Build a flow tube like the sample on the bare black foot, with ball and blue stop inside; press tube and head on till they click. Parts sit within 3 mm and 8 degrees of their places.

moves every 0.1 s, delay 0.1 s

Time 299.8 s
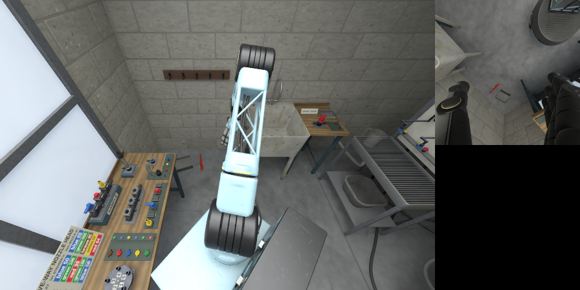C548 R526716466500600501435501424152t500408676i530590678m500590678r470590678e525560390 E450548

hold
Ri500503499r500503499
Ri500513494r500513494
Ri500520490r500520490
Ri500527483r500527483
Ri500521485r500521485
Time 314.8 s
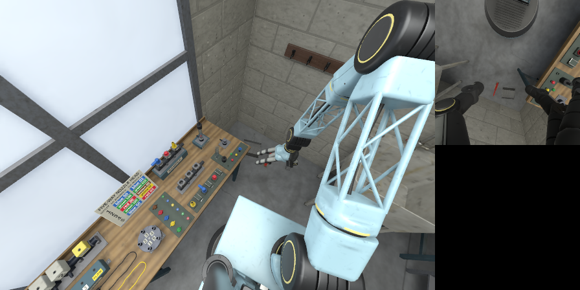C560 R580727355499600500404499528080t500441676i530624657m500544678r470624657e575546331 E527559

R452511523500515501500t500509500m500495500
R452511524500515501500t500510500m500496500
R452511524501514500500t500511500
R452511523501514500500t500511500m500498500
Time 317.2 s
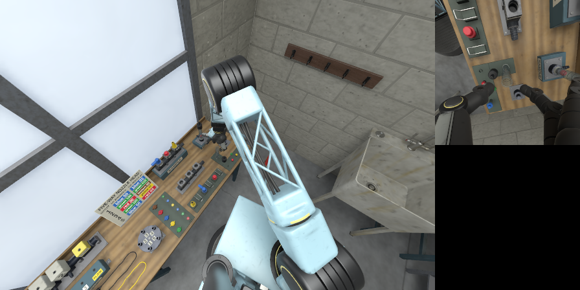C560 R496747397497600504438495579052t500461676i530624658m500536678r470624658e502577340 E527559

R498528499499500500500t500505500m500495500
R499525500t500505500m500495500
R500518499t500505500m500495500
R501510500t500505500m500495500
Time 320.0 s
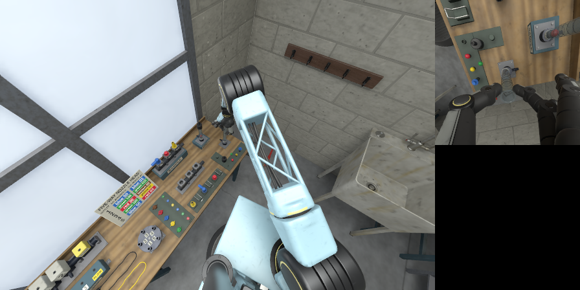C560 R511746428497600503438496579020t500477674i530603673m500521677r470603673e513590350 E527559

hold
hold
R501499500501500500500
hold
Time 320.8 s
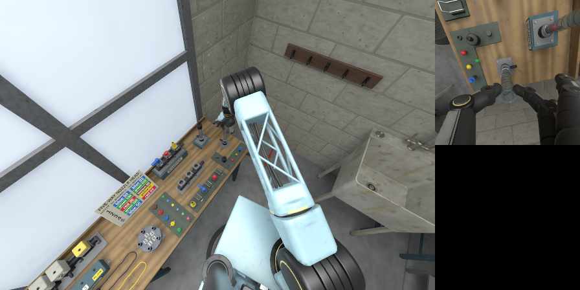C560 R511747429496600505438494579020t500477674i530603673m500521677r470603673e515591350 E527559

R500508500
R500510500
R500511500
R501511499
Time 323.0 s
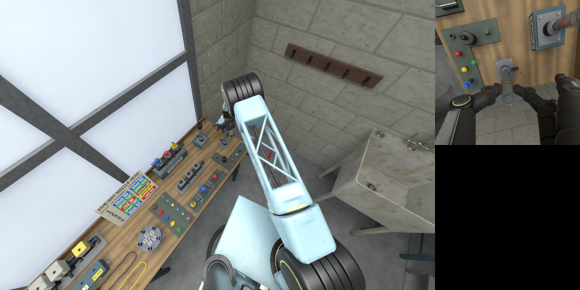C560 R511755429496600506439493579020t500478674i530602673m500521677r470602673e515597352 E527559

R500500500500501500500t500509497m500485495
Rt500499500i500501500m500500501r500501500
hold
Rm500500499
Rt500500499m500500499
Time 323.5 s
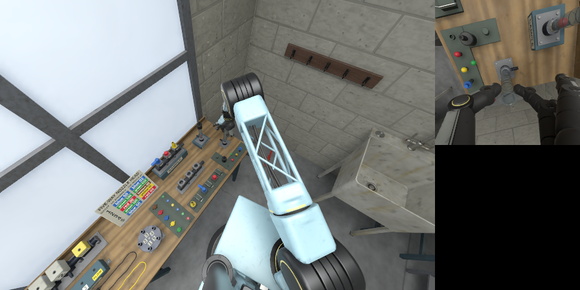C560 R511755429496600506440493579025t500475675i530604673m500523678r470604673e515597352 E527559

Rt500498500m500502499
R501498500t500492500i500506496m500508500r500506496
R501488500t500490501i500511492m500510500r500511492
R501475499t500492501m500506500
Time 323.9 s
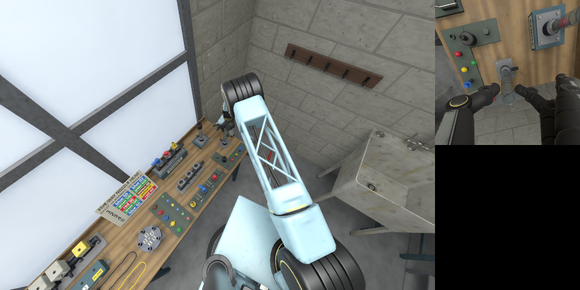C560 R511753429496600506440493579037t500469675i530608670m500530678r470608670e515595352 E527559

R500459497t500497501i500514489m500502500r500514489
R501451492i500512490r500512490e496459485
R503452480i500509492r500509492
R505462467499500499500i500505496r500505496
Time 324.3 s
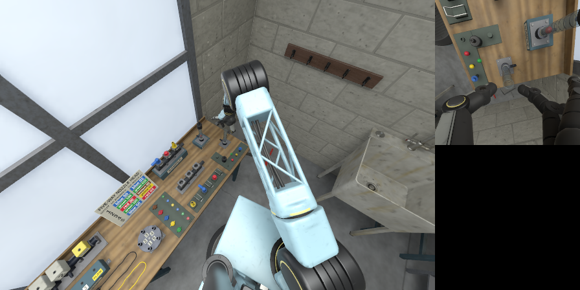C560 R512736426496600506440492579042t500466676i530622659m500532678r470622659e515579346 E527559

R508482455
R509500449498500499500
R511517447
R511525450
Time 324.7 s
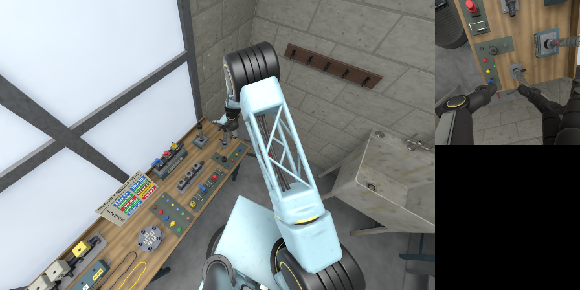C560 R515734406497600505440494579042t500466676i530624657m500532678r470624657e516567341 E527559

R512535457498499499500
R512542466
R511550477
R511553485499500500500
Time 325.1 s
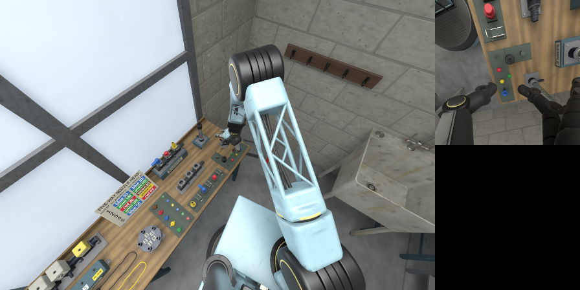C560 R520750392498600504439496579042t500466676i530624657m500532678r470624657e521574346 E527559

R511554491499500500500
R510553495e507546519
R507546498e505542515
R506536499500500500500e505534511
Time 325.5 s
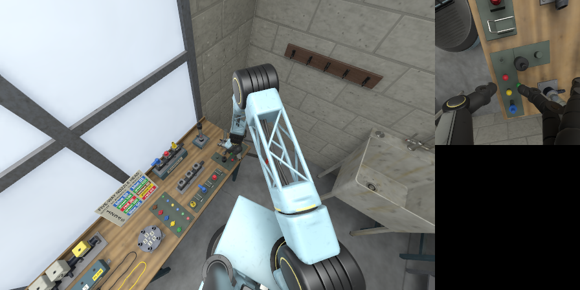C560 R523772389498600502439497579042t500466676i530624657m500532678r470624657e523593353 E527559

R504520500e505518506
Re502506502
hold
hold
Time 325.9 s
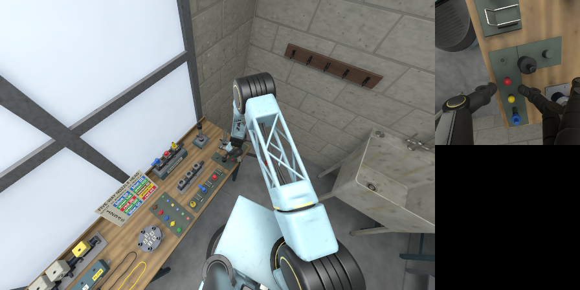C560 R524777389498600502439497579042t500466676i530624657m500532678r470624657e524597355 E527559

hold
hold
R500508501t500503500m500497500
R500516501t500504500m500496500
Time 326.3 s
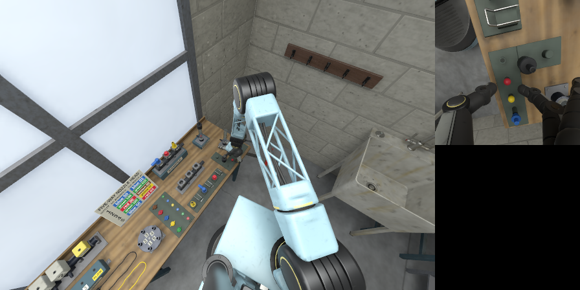C560 R524778390498600502439497579041t500467676i530624657m500531678r470624657e524598356 E527559

R500519501t500504500
R500515500t500504500m500496500
R500510500t500504500m500496500
R500506499t500504500m500496500
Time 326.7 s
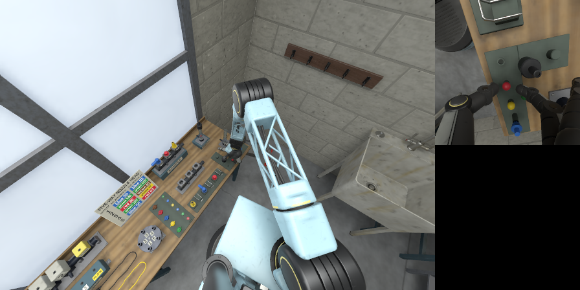C560 R524784390498600502439497579032t500472675i530624657m500526678r470624657e525604357 E527559

Rt500504500m500496500
Rt500504500m500496500
Rt500504500m500496500
Rt500504500m500496500
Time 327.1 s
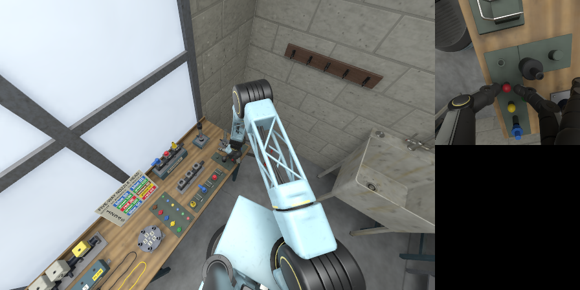C560 R524785390498600502439497579022t500476675i530624657m500521678r470624657e525605357 E527559

Rt500504500m500496500
Rt500504500m500496500
Rt500499500m500496500
Rm500496500
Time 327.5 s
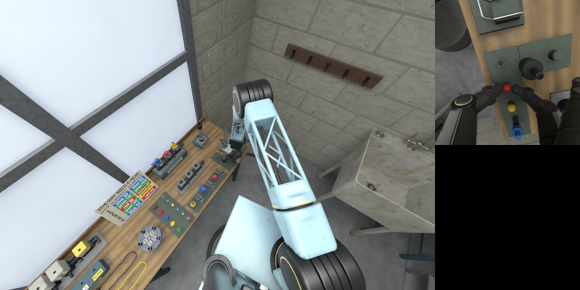C560 R524785390498600502439497579016t500479676i530624657m500518678r470624657e525605357 E527559

R500498500t500502499m500497499
R500489500t500507498i500496504m500494497r500496504
R501477499t500510497i500493506m500490496r500493506
R500464499i500493506m500490496r500493506
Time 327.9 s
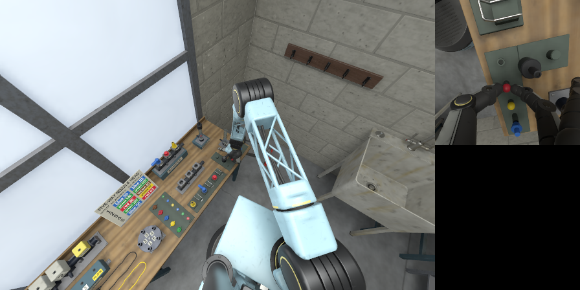C560 R524780389498600502439497579013t500480675i530621660m500516677r470621660e525600356 E527559

R500455500i500492506m500489496r500492506
R499450501500501500500i500492506r500492506
R497449501499503500500i500492506r500492506
R495448502499505500500i500492505r500492505
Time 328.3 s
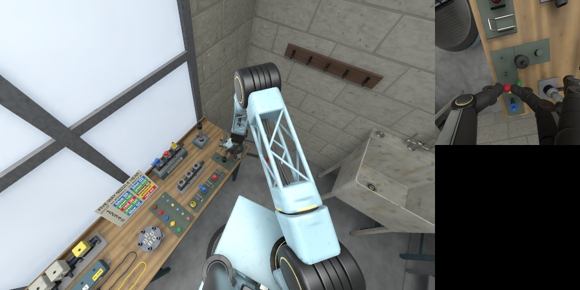C560 R524761390497600503440496580013t500480675i530612668m500516677r470612668e524583350 E527559

R493449505499507499500i500493504r500493504
R488454513500509499500
R483462523500510499500i500494503r500494503
R481475535499510500500i500493503r500493503
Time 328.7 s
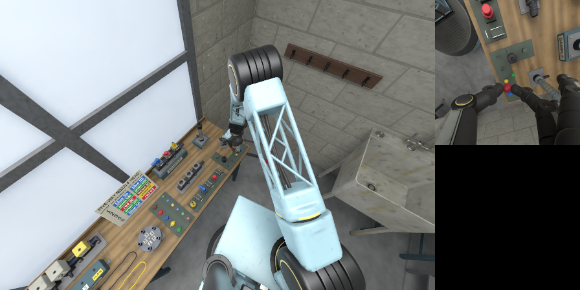C559 R519742395498600503450496587013t500480675i530604672m500516677r470604672e516569342 E527559

R482487544499509500500
R486495549500508500500i500494503r500494503
R489499551500507500500e484529507
R493504549500505500500e490534511
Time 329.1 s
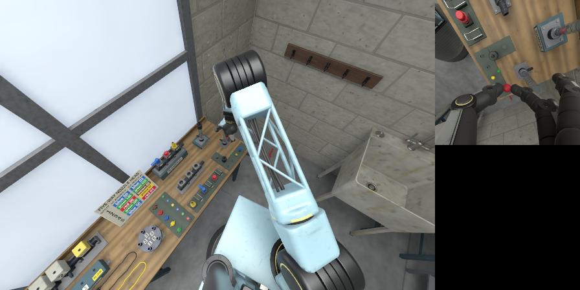C560 R513738414499600502461498592013t500480675i530596676m500516677r470596676e508577343 E527559

R494508546
R496512535
R498513523
R499509510
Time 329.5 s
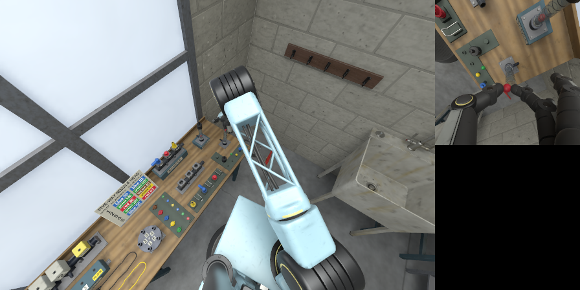C560 R511742429499600501463498593013t500480675i530595676m500516677r470595676e507590347 E527559

hold
hold
R501500499
hold
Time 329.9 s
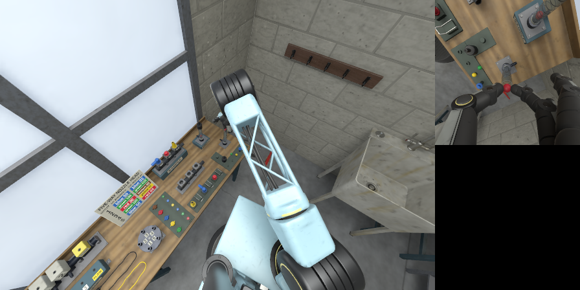C560 R511743430499600502463497593013t500480675i530595676m500516677r470595676e508591348 E527559

hold
Rt500504499m500494498
R500500500500499500500t500499500m500499500
Rm500501500
hold
R501499499t500499500m500501500
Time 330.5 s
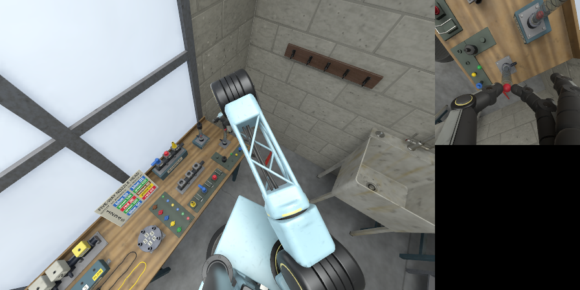C560 R511744430499600502462497592016t500479675i530595676m500517678r470595676e508591348 E527559

Rm500501500
R500499500t500495500i500502499m500505500r500502499
R500498500t500491500i500515492m500509500r500515492
R500490500t500491500i500517491m500510500r500517491
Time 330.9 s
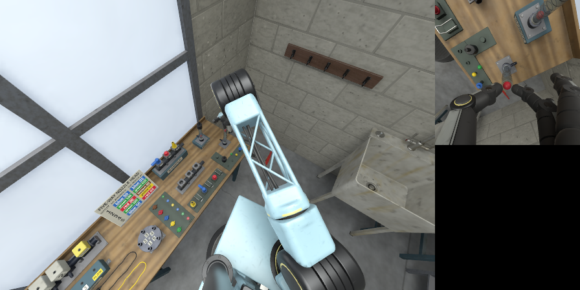C560 R511743430499600502462497592021t500476676i530596676m500521678r470596676e508591348 E527559

R503482498i500516490r500516490
R513484491501500500500i500514490r500514490
R525494483i500512491r500512491
R536504479i500509493r500509493
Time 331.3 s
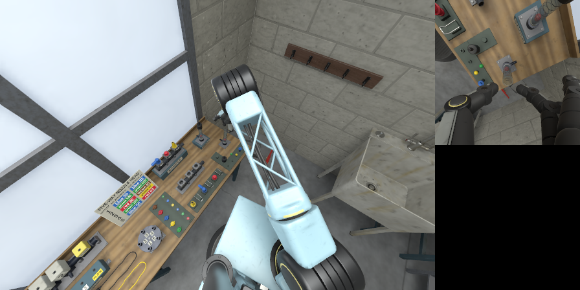C560 R515738427499600503462497592037t500469676i530618663m500529678r470618663e511584347 E527559

R541510480i500504496r500504496e524490505
R542517481501501501500i500502498r500502498e526497508
R538523482e527503510
R530533483
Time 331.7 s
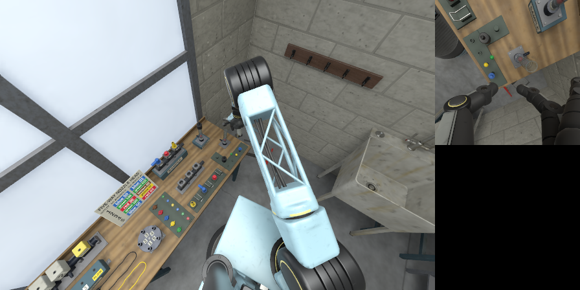C560 R530743419498600504462495593038t500468676i530624658m500529678r470624658e521582349 E527559

R521540485i500501499r500501499
R513545486501500500500
R510545487
R507539489
